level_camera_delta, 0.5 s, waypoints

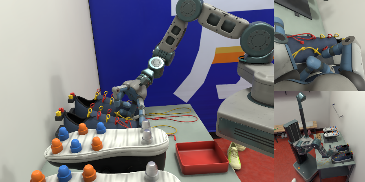R -103 341 706, -65 47 -60, -71 -9 69, 82, tips 0 -124 137, 21 0 124, 0 -23 98, -21 0 124. Base. Camera 433, -2 34 94, 100 7 0

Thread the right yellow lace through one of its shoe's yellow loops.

R488509491500500500501t500498499i500500500m500500500r500500501 B500500500
